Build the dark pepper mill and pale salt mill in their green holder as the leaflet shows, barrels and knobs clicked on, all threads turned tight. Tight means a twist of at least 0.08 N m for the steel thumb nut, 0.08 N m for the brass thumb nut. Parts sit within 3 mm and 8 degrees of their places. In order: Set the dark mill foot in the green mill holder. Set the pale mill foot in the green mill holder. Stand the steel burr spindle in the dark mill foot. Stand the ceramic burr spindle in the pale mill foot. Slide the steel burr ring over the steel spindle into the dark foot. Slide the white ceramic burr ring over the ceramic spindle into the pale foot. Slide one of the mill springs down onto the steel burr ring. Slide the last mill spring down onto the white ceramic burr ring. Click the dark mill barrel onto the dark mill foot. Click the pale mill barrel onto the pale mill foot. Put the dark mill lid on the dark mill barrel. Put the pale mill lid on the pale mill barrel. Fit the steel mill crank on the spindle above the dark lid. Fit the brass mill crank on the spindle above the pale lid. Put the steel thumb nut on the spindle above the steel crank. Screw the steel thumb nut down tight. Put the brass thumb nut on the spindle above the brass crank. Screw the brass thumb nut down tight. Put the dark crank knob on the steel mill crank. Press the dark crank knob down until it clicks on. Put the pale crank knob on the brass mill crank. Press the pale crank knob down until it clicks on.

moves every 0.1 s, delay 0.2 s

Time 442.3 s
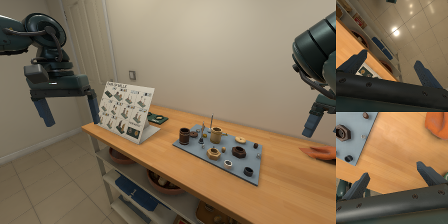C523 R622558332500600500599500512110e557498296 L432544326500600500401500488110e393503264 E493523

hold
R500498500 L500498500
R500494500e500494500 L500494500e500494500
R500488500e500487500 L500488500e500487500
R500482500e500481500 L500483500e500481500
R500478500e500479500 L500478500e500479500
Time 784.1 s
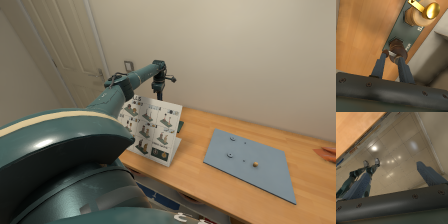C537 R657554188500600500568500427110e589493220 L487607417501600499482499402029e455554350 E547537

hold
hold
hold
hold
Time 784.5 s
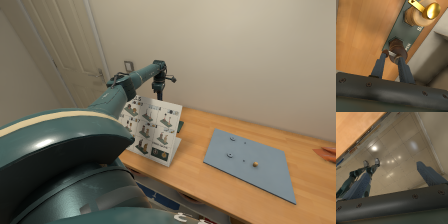C537 R657554188500600500568500427110e589493221 L487607418500600498482498402030e457554351 E547537

L498510498498500500500
L498503498499500500500
L499498499501498498500
L500495500501495496500
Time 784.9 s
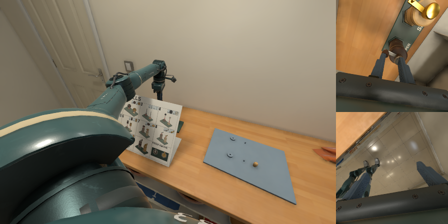C537 R657554188500600500568500427110e589493220 L486607417500600498482498402029e456553350 E547537

L501494501500491493500
L503497502500488492500
L502500503500486491500
L502500504500485490500
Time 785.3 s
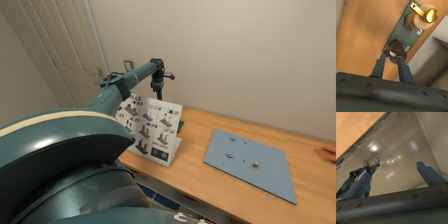C537 R657553188500600500568500427110e589493220 L487605417508600499491500400029e452553349 E547537

L502499504500485490500
L502499504501485490500
L502499504502485490500
L502500504502485491500
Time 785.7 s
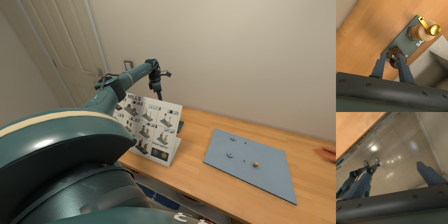C537 R657553188500600500568500427110e589493219 L488605419523597503516499401029e446555348 E547537

L502503504502487492500
L502506504502490493500
L501511502502494496500
L500514501
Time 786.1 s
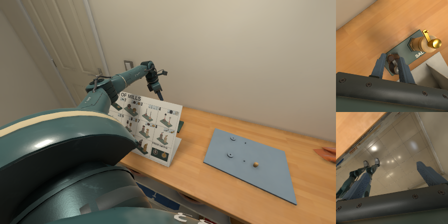C537 R657553188500600500568500427110e589493220 L488605420532594510533499406029e440556346 E547537

L500511500500500500500
L500506500
hold
hold
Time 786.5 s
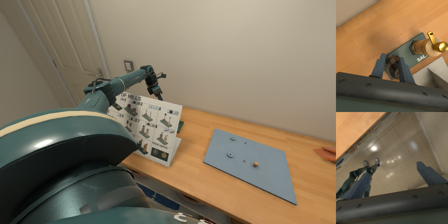C537 R657553188500600500568500427110e589493219 L489610421534593512536499407029e438557345 E547537

L500500500500500500481
hold
hold
hold
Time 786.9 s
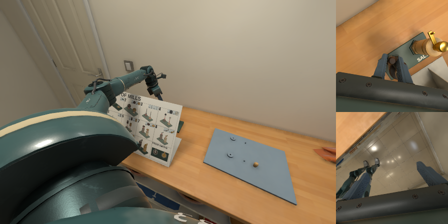C537 R657553188500600500568500427110e589493219 L489610420534593512536499407018e438557345 E547537

hold
L500498500500500500493
L500497500
hold
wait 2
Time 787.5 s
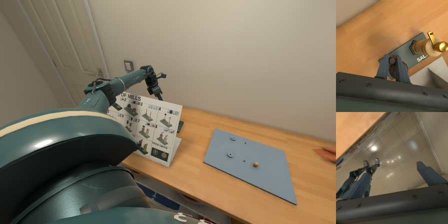C537 R657553188500600500568500427110e589493219 L489610420534593512536499407016e438557345 E547537

hold
hold
L499499500
hold
L500499500
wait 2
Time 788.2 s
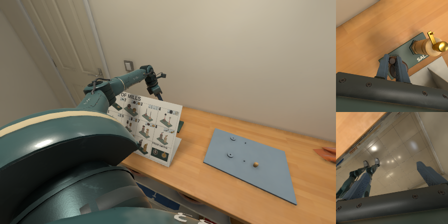C537 R657553188500600500568500427110e589493219 L488609421534593513536499407016e438557345 E547537

L500501500500499501500
L500502500499498501500
hold
L500501499500500501513
hold
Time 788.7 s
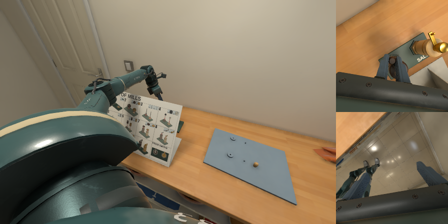C537 R657553188500600500568500427110e589493219 L488610421533594512538499407016e439557345 E547537

L499500500500500500500
hold
L500499500
L501492500
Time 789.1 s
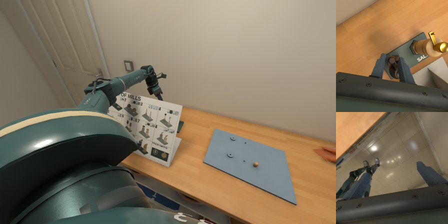C537 R657553188500600500568500427110e589493220 L488610421532594513538499407029e439557345 E547537

L501483499
L506472495
L514467489500500501500
L527477479
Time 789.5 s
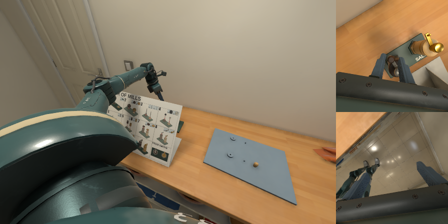C537 R657553188500600500568500427110e589493219 L489605420532594512538499407029e438556345 E547537

L536492470499500501500
L540504466499500502500
L541509466499500502500
L542511465
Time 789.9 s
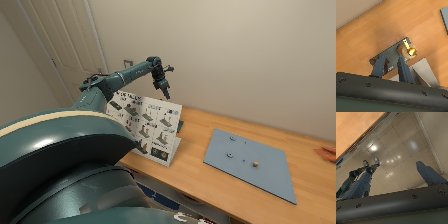C537 R657553188500600500568500427110e589493220 L501597410531594512538500407029e437554345 E547537

L542510465499501501500
L541510466499501501500
L542510466499501501500
L541510466499500502500e523504505
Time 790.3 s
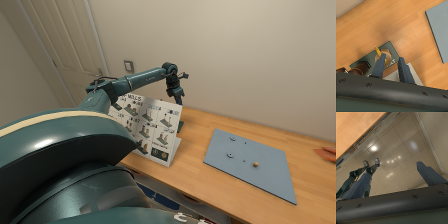C537 R657553188500600500568500427110e589493220 L518602395528595511537500407029e440556346 E547537

L541510466499500502500
L542509466
L541509466499501501500
L541510466
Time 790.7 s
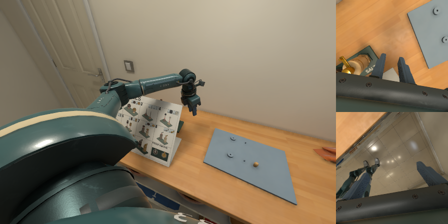C537 R657553188500600500568500427110e589493219 L538606379526596510537500407029e453559348 E547537

L541510466499500502500
L541510465499500502500
L541509466
L541510466499501501500
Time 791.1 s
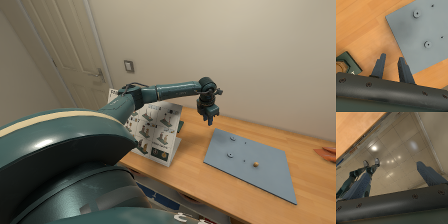C537 R657553188500600500568500427110e589493219 L553610366524597509537499407029e464562348 E547537

L541510466499501502500
L541510466
L541509466500500501500
L541509466500500501500
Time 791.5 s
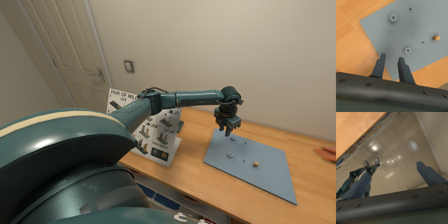C537 R657553188500600500568500427110e589493219 L570614352521598507536499407029e481565345 E547537

L541509466500500501500
L541510466499501501500
L540512467499501501500
L534520472500500501500
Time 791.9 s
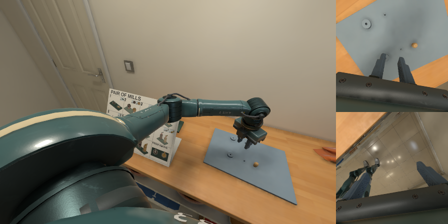C537 R657553188500600500568500427110e589493219 L590619335519598506536499407029e504567334 E547537

L525527479500500501500
L514527488
L505521495
L501511499
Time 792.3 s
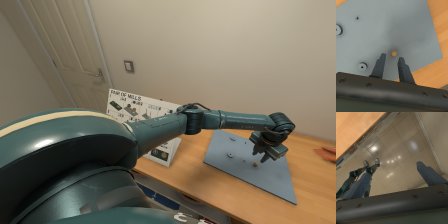C537 R657553188500600500568500427110e588493220 L601627326517598506535499406029e515568325 E547537

L500504500
hold
hold
L500506501
L500513501
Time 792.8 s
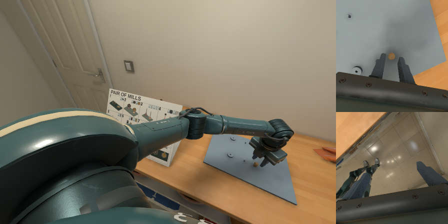C537 R657553188500600500568500427110e589493219 L601632326517598506535499406029e517571322 E547537

L500517500
L501515500
L500510500
L500505499
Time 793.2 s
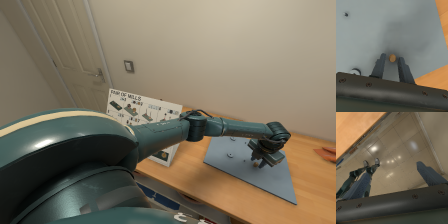C537 R657553188500600500568500427110e589493219 L602636326517598506535499406029e517572321 E547537

hold
hold
L500500500500500500481
hold
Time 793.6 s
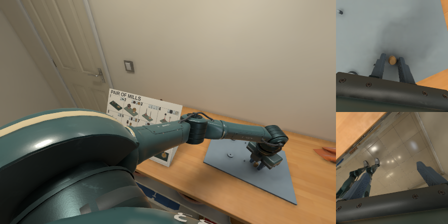C537 R657553188500600500568500427110e589493219 L602639326517598506535499406029e518574320 E547537

hold
hold
hold
hold
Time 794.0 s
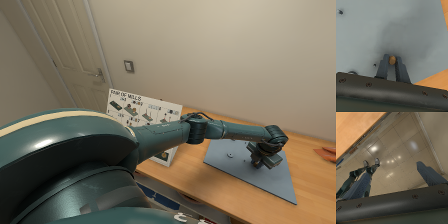C537 R657553188500600500568500427110e589493219 L602639326517598506535499406016e518574320 E547537

L500500500500500500493
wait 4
L500492500
L500482501
L498469503
L495460505
L488455512
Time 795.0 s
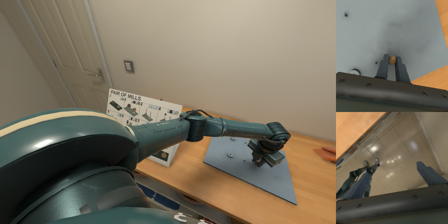C537 R657553188500600500568500427110e589493219 L601634326517598506535499406016e517572321 E547537

L480457518
L471466526
L466475531
L462485534500500501500
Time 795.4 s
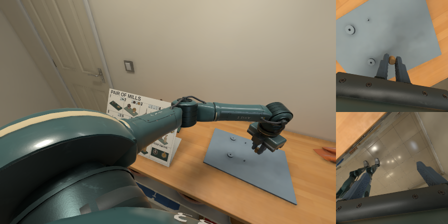C537 R657553188500600500568500427110e589493219 L595616332518598506535499406016e511565330 E547537

L460491535
L459494536
L460495536
L460495536
